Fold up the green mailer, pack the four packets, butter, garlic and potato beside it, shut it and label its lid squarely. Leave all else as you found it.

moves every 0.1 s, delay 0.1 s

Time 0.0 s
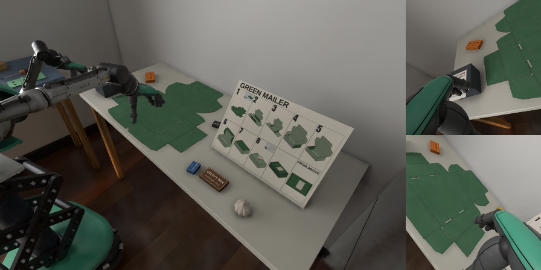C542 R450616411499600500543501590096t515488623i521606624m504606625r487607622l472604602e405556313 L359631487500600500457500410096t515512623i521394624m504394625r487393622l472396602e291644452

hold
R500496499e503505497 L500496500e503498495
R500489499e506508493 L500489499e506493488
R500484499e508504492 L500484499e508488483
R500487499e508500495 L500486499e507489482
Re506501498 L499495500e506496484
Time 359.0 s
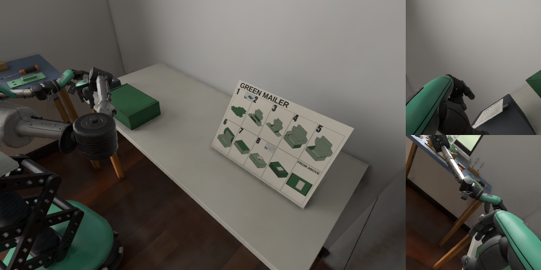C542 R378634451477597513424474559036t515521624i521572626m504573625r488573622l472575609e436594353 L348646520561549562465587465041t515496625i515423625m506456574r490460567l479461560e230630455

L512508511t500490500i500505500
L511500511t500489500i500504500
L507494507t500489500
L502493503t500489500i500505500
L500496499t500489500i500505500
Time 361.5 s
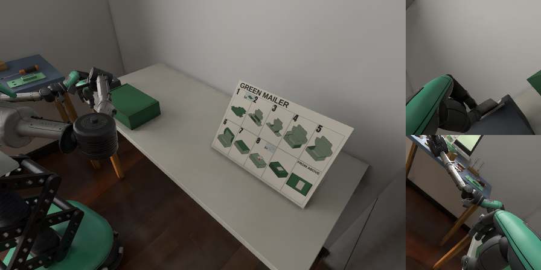C542 R378634451477597513424474559036t515521624i521572626m504573625r488573622l472575609e436594353 L352645524562547563467588466000t515460624i517450625m506456570r490460562l479461556e235633456

L501488501m500500497l500500498
L502482501m500500497r500500497l500500498
L501477501
L499472499m500500497r499499497l500499498
L496468496e491484510
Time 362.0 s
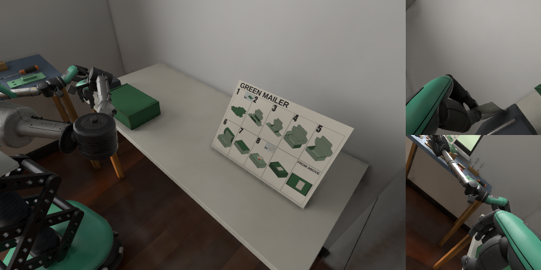C542 R378634451477597513424474559036t515521624i521572626m504573625r488573622l472575609e436594353 L353635524562547563467588466000t515460624i518451625m506456566r490460558l479461553e234630458

L492464492m500500497e486479510
L491467491e486480507
L494480493m500499499r500499499l500499499e491488503
Le497496501
hold
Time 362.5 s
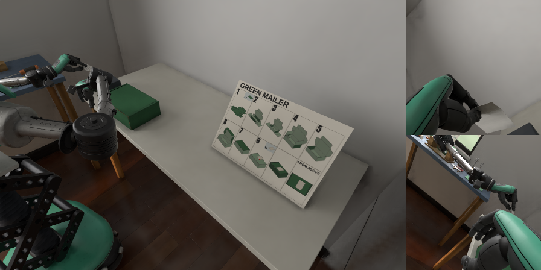C542 R377634451477597513424474559036t515521624i521572626m504573625r488573622l472575609e436594353 L350623521562547563467588466000t515460624i518451625m506455563r490458557l478459551e229623461

hold
Lt503484494r500499499l500499500
hold
hold
L500499501
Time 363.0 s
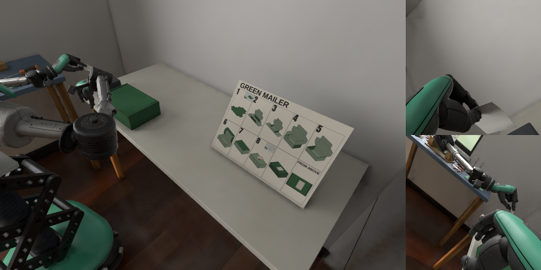C542 R378634451477597513424474559036t515521624i521572626m504573625r488573622l472575609e436594353 L350623521562547563467588466000t515460624i518451625m506455563r490457556l478458551e229623461

hold
hold
hold
R522498512498501497500 L520500483500499500500
R545496525497502495500 L540501466
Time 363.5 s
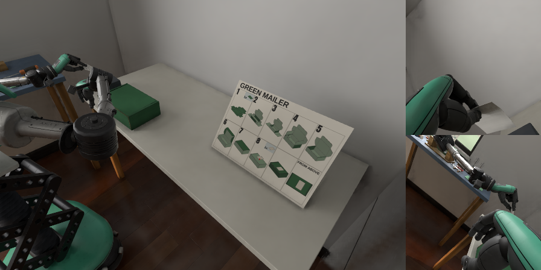C542 R381633452479597512424476560036t515521624i521572626m504573625r488573622l472575609e436594354 L352623519562547563467588466000t515460624i518451625m506455563r490457556l478458551e231624461

R556494531496502495500 L551501458499499501500e544525503
R556495531496501494500 L551500458499498501500e548523502
R555494531497501493500 L550499458e552522498
R554495530497502493500 L549500458500499501500e554522493
R554495530496502493500 L548500458499499501500e555518489
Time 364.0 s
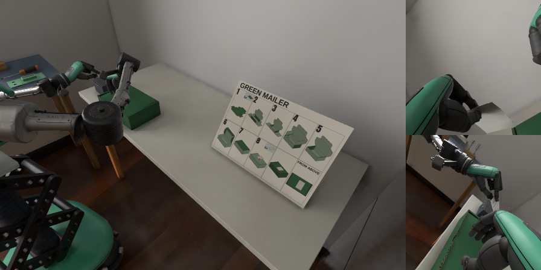C542 R410631469489599506424488563036t515521624i521572626m504573625r488573622l472575609e435593370 L379623497559548564467587464000t515460624i518451625m506455563r490457556l478458551e257637461

R554495530496502493500 L549501458499498500500e556514485
R554495530497502493500 L548501460t504483493i502515493e555509482
R551496529497502494500 L545500462500499501500e551505481
R532498519498501495500 L529499474e533502487
R512499507499501497500 L511499489
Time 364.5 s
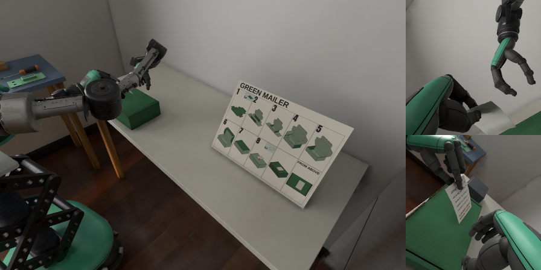C542 R436629483499600500425499566036t515521624i521572626m504573625r488573622l472575609e428589392 L402624478557550565467587463000t515460624i517450625m506455563r490457556l478458551e283642453

hold
hold
R500499500
hold
L500501501
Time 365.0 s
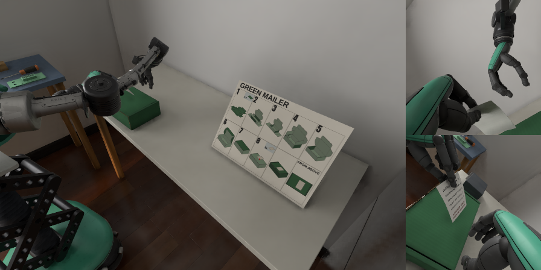C542 R436629483500600500425500566036t515521624i521572626m504573625r488573622l472575609e428588392 L402624478557550565467587463000t515459624i517450625m506455563r490457556l478458551e284642453

L500501501
hold
hold
L504509506500494489500
L508519510500489481500
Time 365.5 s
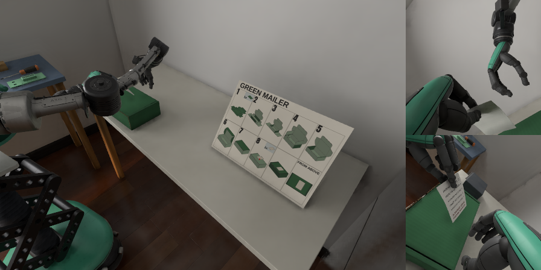C542 R436629483500600500425500566036t515521624i521572626m504573625r488573622l472575609e428588392 L403625479558547567473588462000t515459624i517450625m506455563r490457556l478458551e285642451

R500500500 L506523505501492484500
L502520500501496492500e505502494
L497519497
L495516496
L494517494t505485494
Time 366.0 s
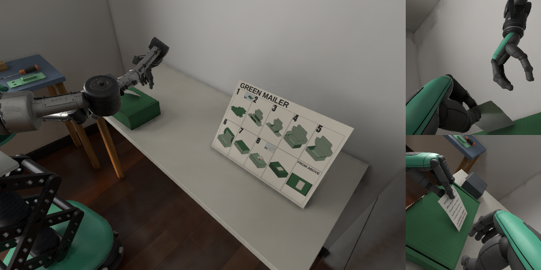C542 R436629483500600500425500566036t515521624i521572626m504573625r488573622l472575609e428588392 L403635480559537572490592461000t515459624i517450625m506455563r490457556l478458551e287645446

L495516495
L497510497
hold
L500500499
hold
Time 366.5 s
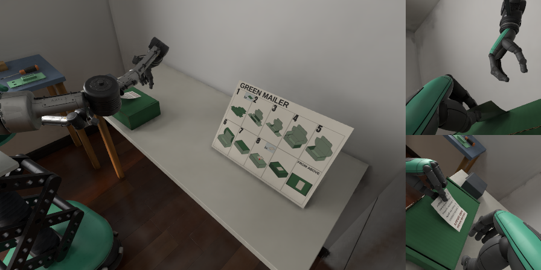C542 R436629483500600500425500566036t515521624i521572626m504573625r488573622l472575609e428588392 L402640478559537572490592461000t515460624i517450625m506455563r490457556l478458551e286646445

hold
hold
L500499500
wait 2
R486507506 L500499500500501500500
R471514512
R464518515500499500500 L500499501500501500500
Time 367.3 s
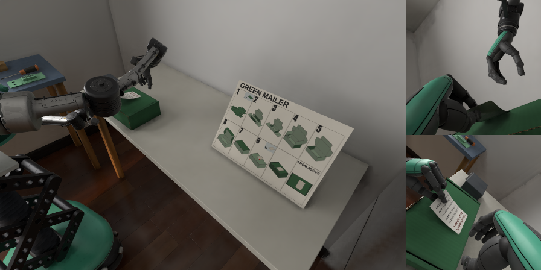C542 R430632486500600500425500566036t515521624i521572626m504573625r488573622l472575609e427590393 L402640478559537572489591461000t515460624i517450625m506455563r490457556l478458551e286646445

R465517515e496506506 L500499502500501500500
R465517515 L501500502500502500500
R468517514
R479518509
R493518503
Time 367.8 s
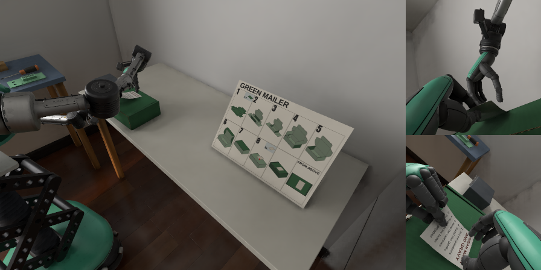C542 R414641493500600500425500566036t515521624i521572626m504573625r488573622l472575609e425594396 L403640479561537570488591461000t515460624i517450625m506455563r490457556l478458551e285645446

R500518500 L500499500
R500516499
R500510499
hold
hold
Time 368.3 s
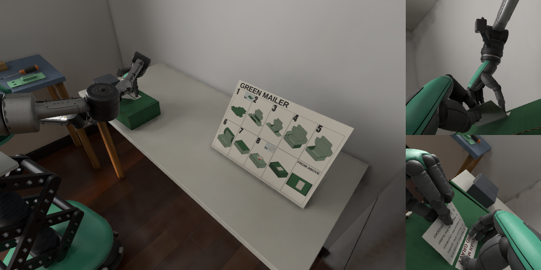C542 R414646493500600501425500566037t515521624i521572626m504573625r488573622l472575609e424597396 L403640479560537570488591461000t515460624i517450625m506455563r490457556l478458551e285645446

R501506500 Lt503488496i502511496
Ri499501499 Lt501496499i501504499
Lt500501500i500499500
Rt500501501i499501500 Lt500501500
Lt500502500i499498500
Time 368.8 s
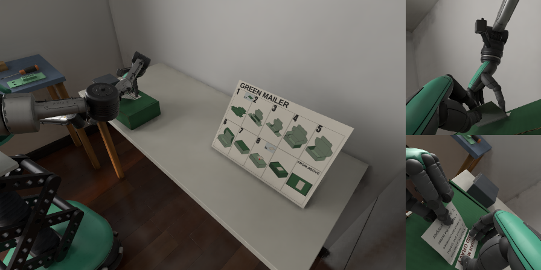C542 R414646493500600500425500566037t515521624i520573625m504573625r488573622l472575609e424597397 L403639479561537570489591461000t515463624i517451625m506455563r490457556l478458551e285645446

Rt500505499i500498500m500499500 Li499496500
Rt500501500i501499500m500500501 Lt501505500i499489500m500500502r500501501l500501501
Lt501509499i498480500m500501505r500503503l500500503
Lt501510499i499486499m500500506r500502506l500501504
Rm500501500 Lt501509500i499494500m500500503l501502506
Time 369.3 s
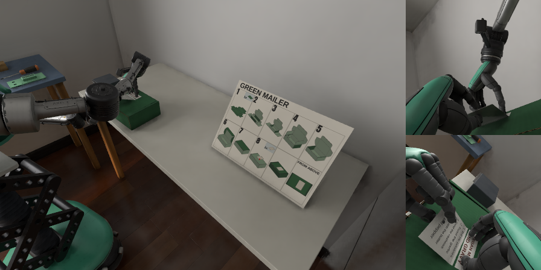C542 R414646493501600500425500566036t515521624i521572625m504572625r488573622l472575609e424597397 L402639479560537570489591461011t514471624i516435625m506456568r490460559l478459554e285645446

Rt500501500 L500500499m500502504r500500503
L496496495m500501504r500500502l500500502
Rm500501500 L492491490m500501504r500500502l500500502
L489488487t501498500r500500502
R501506499t497499500 L488487486t500496499m500499502r500500502l501501502
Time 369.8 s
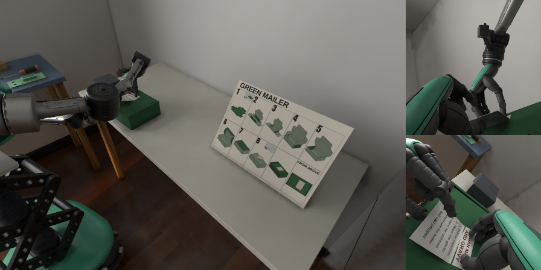C542 R414646493500600500425500566034t518523624i521572625m504573625r488573622l472575609e424597397 L400637476560537570489591461017t517479625i515436625m506457573r490460564l478460559e283646445

Rt496498500 L488487486t499494499r500500502
Rt496497501 L488488487t499493499
Rt497497501 L492494492t499495499
Rt497497501 Lt499496500
Ri500501500 L501500501
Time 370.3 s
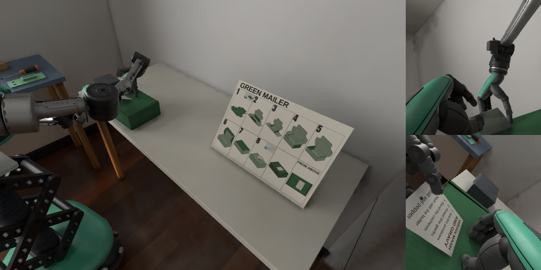C542 R414646493500600500425500566035t516523624i521572625m504573625r488573622l472575609e424597397 L395632470560537570489591461010t515471624i515436625m506456574r490460566l479461560e279648444

Lt499499500
Rt497496500 Lt499500500
hold
L502500501
Rt496495501 L502501501t500501500
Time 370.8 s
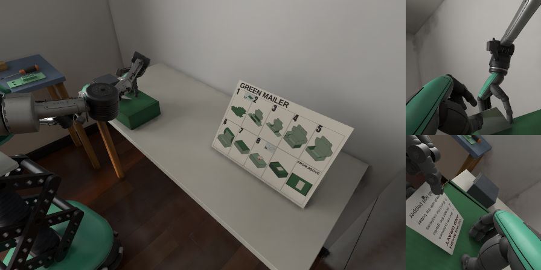C542 R413646493500600500425500566035t516522624i521573625m504573625r488573622l472575609e424597397 L395632471561537570489591461009t514470624i515436625m506456574r490460566l479461560e279647444

L502501501t500501501
Lt500502501
hold
Rt496495501 Lt501501500
hold
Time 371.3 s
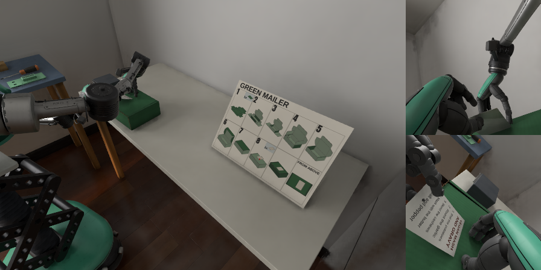C542 R413646493500600500425500566036t515522624i521573625m504573625r488573622l472575609e424597397 L396632471561537570489591461011t514472625i515436625m506456574r490460566l479461560e280647444

R504502499t496494500 Lt500498500i500504500
R507495499t496494500 Lt500498500
R509487499 Lt500499500i500505500
R507481499t501500500 Li500505500
R514478494t503503500 L499498500i500505500
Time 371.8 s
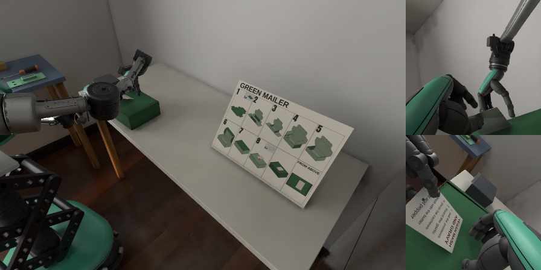C542 R416642492500600500425500566041t512517625i521573625m504573625r488573622l472575609e425595396 L396632471560538570488591461007t515471625i516441626m506456574r490460566l479461560e280647444

R530476486t503504500e507486492 L499496500i501505500
R543474480 L500494500i501505500e501498505
R547474477 L501494499i501505500
R536479481 L500495499t500494499i500503499l500500499
R517489491 Lt501488497i501508496m500500497r500499498l500500498
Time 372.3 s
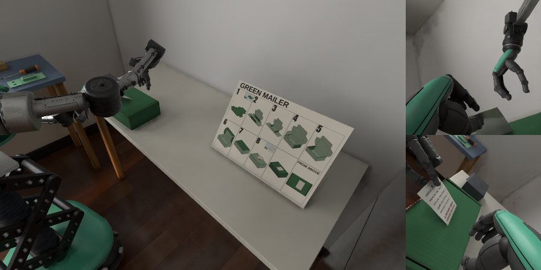C542 R436629483500600501425499566037t515521625i521573625m504573625r488573622l472575609e428589392 L396630471561537570488591461003t515470625i517448626m506456574r490460566l479461560e280647445

Lt501483495i502513493r500500497l501500497
R499500501 Lt501486495i502511493m500500497r500500497
Lt501487496i502512495m500500497r500500497l501499497
Lm500500497r500500497
Lm500500497r500500497l500500498
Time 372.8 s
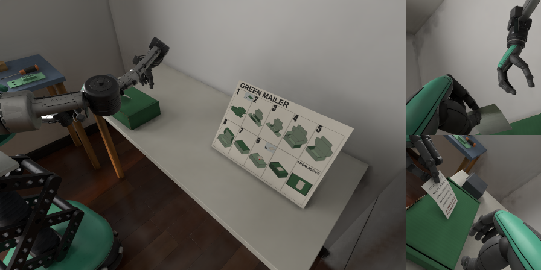C542 R437629483500600500425500566037t515521625i521573625m504573625r488573622l472575609e428588392 L396630471560537570488591461000t515462623i517452624m506456569r490460561l479460555e280647445

L499500499t502488496i503513494m500500497r500500497l500500498
Lt502487496i503514494m500500497l500500498
Lm500500497r500499497l500499498
Lm500500497l500499498
hold
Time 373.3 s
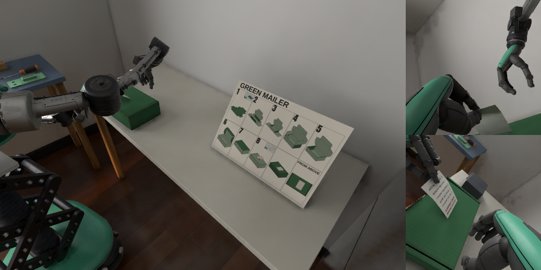C542 R436629483500600500425500566037t515521625i521573625m504573625r488573622l472575609e428588392 L396630471560537570488591461000t515462623i517452624m506456565r490459557l479459552e280647445

L501499502m500499498r499499499l500499499
L508496511498503498500
L516493520496505496500
L518494523496505495500r500498499
L515498520496504496500
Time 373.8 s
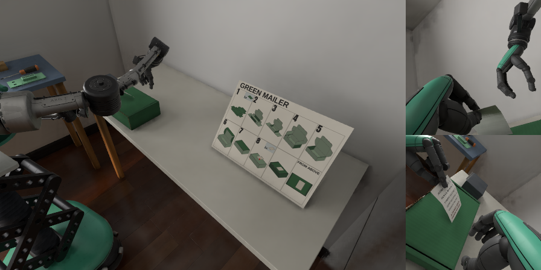C542 R436629483500600500425500566037t515521625i521573625m504573625r488573622l472575609e428588392 L401628477566537565491590458000t515462623i517452624m506455563r490458556l478458551e283645448

L508505511498503497500
L501512502
L497516497
L496516496
L495516495
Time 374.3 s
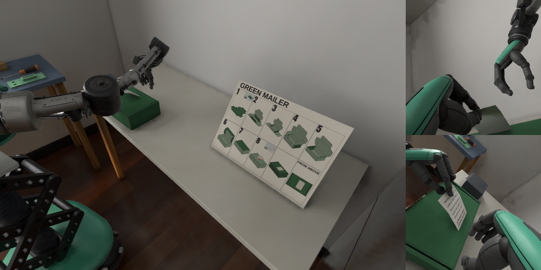C542 R436629483500600500425500566037t515521625i521573625m504573625r488573622l472575609e428588392 L403634479568537563492590457000t515462623i517452624m506455563r490457556l478458551e282645448

L495515495
L497509496
hold
L500500500
hold
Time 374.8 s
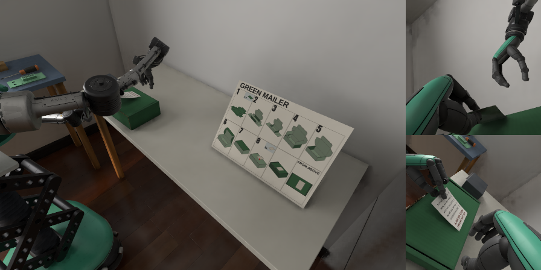C542 R436629483500600500425500566037t515521625i521573625m504573625r488573622l472575609e428588392 L401638478568537563492590457000t515463624i517453624m506455563r490457556l478458551e281646447

hold
hold
R486507506 L500500500500501500500
R472514512 L500501500e499498505
R464518516 L500502500500502500500e499498505
R464517516 L500502501
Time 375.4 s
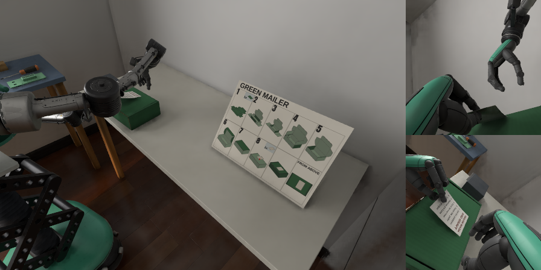C542 R429633486500600500425500566037t515521625i521573625m504573625r488573622l472575609e427591393 L401638478569537562491590457000t515463624i517453624m506455563r490457556l478458551e280646448

R464517515 L500501500500502500500
R468517513 L500501500
R479516509e496504506 L500501500500501500500
R493515504
R500514500
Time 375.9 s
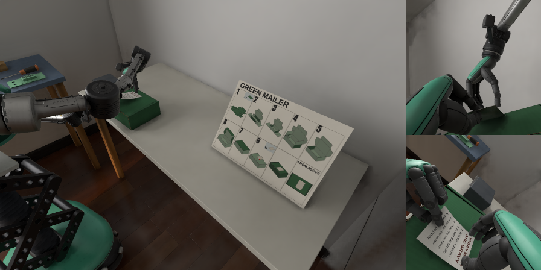C542 R414642493500600500425500566037t515521625i521573625m504573625r488573622l472575609e425594397 L402639478571537560490590457000t515463624i517453624m506455563r490457556l478458551e280645449

R500514499 Lt503486495i502512494
R500514500
R500513500 Lt502485495i501513494
R500513499
hold
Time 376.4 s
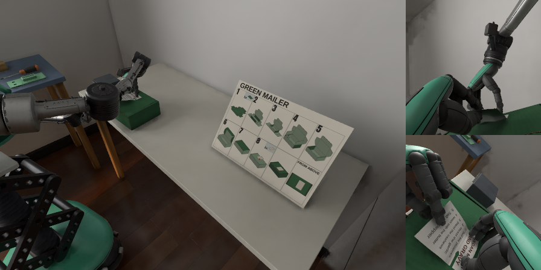C542 R414646493500600501425500566038t515520624i521573625m504572625r488573622l472575609e424596397 L402639478571537561490590457000t515462624i520453624m506455563r490457556l478458551e280645448

Rt500502500 Lt505485495i501514494
Rm500500501
R501511499
R501506499t501503500
R501500499
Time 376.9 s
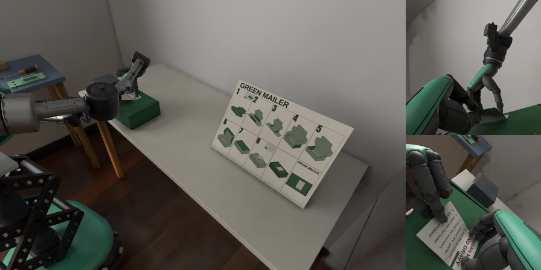C542 R414646493501600501425500566038t515519624i521573625m504572625r488573622l472575609e424596397 L401639478571537561490590457000t514463624i518453624m506455563r490457556l478458551e280645449

R501494500t501504500
R501489500t500502500m501501501
R500490500500501500500t500499500 Lt506484494i502512494
Rm500500499 L500499500500499500500
L500500501
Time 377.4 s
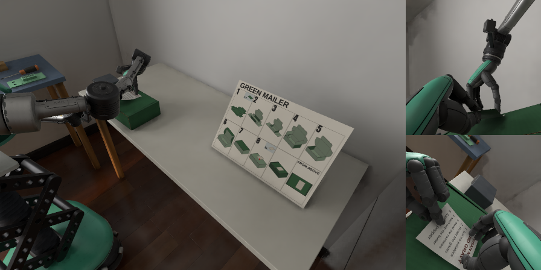C542 R414643493500600500425500566036t515522624i521573625m505573626r488573622l472575609e425595396 L402639478571537561490590457000t514462624i517453624m506455563r490457556l478458551e280645448

L500500501500498500500
L500500501
L500500501500499500500
hold
hold
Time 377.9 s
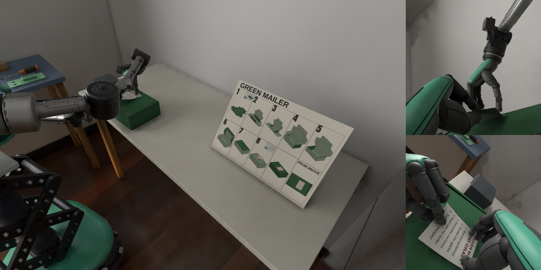C542 R414643493500600500425500566037t515521624i521573625m504573625r488573622l472575609e425595396 L402639479569537562491590457000t514462624i517452624m506455563r490457556l478458551e281645448

hold
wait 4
R500503499 L501499497500498500500
R501506498 L503499496500497500500t507485494i502512495
R501509498 L503500496
R500510499
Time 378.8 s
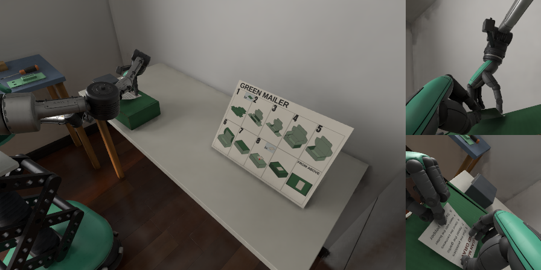C542 R415645492500600500425500566037t515521624i521573625m504573625r488573622l472575609e425596396 L402639478568537564492590456000t515461623i518452625m506455563r490457556l478458551e283646446

R499511500 Li502514494
R499512500
R499513500
Rm500501501 Lt507484494i502512495
Rt500502500
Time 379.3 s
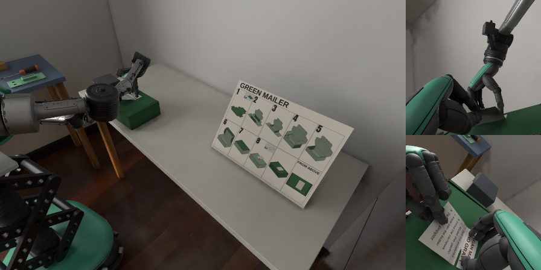C542 R414646492501600501425500566037t515520624i521572625m504572624r488573622l472575609e424597396 L402639477567537564492590457000t515462624i517453624m506455563r490457556l478458551e283646446

hold
Ri500502501 Lt504488496i498511495
Rt500504500 Lt500496499i497504499
Rm500503502 Lt499500500i499499500
Lt500501500i500498501
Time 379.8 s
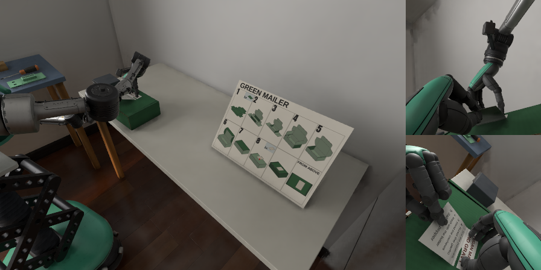C542 R414646492501600500425500566037t515519624i521571625m504571625r488573622l472575609e424597396 L402639478567537564493590457000t515464624i520453624m506455563r490457556l478458551e283646446

Rt500504501i499503501 Lt501501499i501497501
Lt501501499i500496501
Rt500505500m500503501 Lt502505500i500492502m500500502r500501501l500501501
Rm500503501 Lt502511500i498483501m500501506r500501502l500501504
Ri500502500 Lt502512500i497482502m500502507r500502506l500501503
